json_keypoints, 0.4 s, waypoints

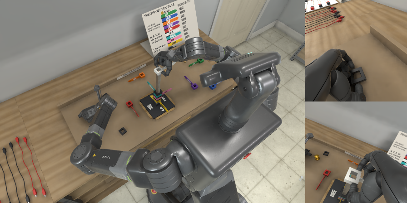R 404 -54 302, 0 36 -93, 100 -1 0, 17, tips 17 23 107, 17 66 109, 6 45 63, -10 43 56, -22 42 51. L 571 305 12, 44 -6 -90, -13 -99 0, 26, tips 17 -18 106, 16 -75 107, 6 -43 74, -10 -40 66, -22 -39 59. Base. Camera -76 328 1004, 43 -31 -85, -57 -82 1
{"right": {"points": [403.4, -97.5, 413.5, 385.2, -54.1, 301.6, 422.2, -54.3, 301.6], "thumb": [17.1, 23.3, 107.3], "index": [17.2, 65.7, 108.7], "middle": [6.2, 45.0, 62.9], "ring": [-9.7, 43.1, 55.8], "little": [-22.0, 42.1, 50.9]}, "left": {"points": [519.2, 311.4, 119.7, 568.5, 281.8, 11.9, 574.4, 327.6, 11.9], "thumb": [16.6, -18.1, 106.1], "index": [16.3, -75.1, 107.3], "middle": [6.2, -43.4, 74.2], "ring": [-9.9, -40.0, 66.0], "little": [-21.6, -39.0, 59.3]}, "base": [0.0, 0.0, 0.000]}

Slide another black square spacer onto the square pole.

{"right": {"points": [403.4, -98.3, 326.3, 392.7, -54.8, 214.4, 414.7, -54.9, 214.5], "thumb": [16.4, 25.9, 105.3], "index": [18.3, 57.0, 105.0], "middle": [6.2, 44.5, 63.3], "ring": [-9.8, 43.4, 55.7], "little": [-21.6, 41.9, 51.1]}, "left": {"points": [519.2, 310.7, 119.8, 568.4, 280.8, 11.9, 574.4, 327.1, 11.9], "thumb": [16.5, -18.0, 106.0], "index": [16.3, -76.1, 107.3], "middle": [6.3, -43.3, 73.6], "ring": [-9.9, -39.9, 66.1], "little": [-21.3, -39.1, 58.9]}, "base": [0.0, -0.1, 0.000]}
